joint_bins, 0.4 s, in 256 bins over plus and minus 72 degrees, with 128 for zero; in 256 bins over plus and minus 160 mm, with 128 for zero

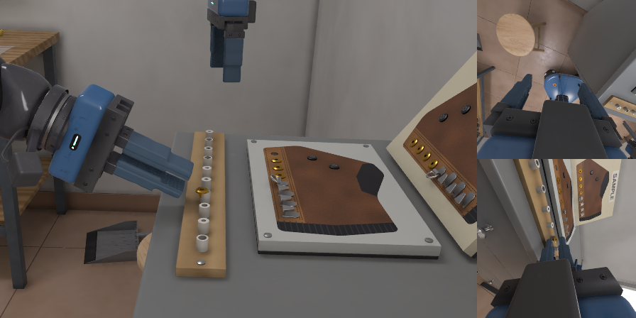R joints -31 -27 108 -66 -46 -10, 428 -176 22, 89 -23 -40, 39 -10 91, 13. L joints -1 22 84 0 -106 1, 566 203 49, 0 0 -100, 0 -100 0, 94. Torso joints 842. Base. Camera 350 -703 266, 25 89 -38, 97 -24 5

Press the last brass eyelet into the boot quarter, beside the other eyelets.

128 128 127 128 128 129 35 128 128 128 128 128 128 255 128 128 128 128
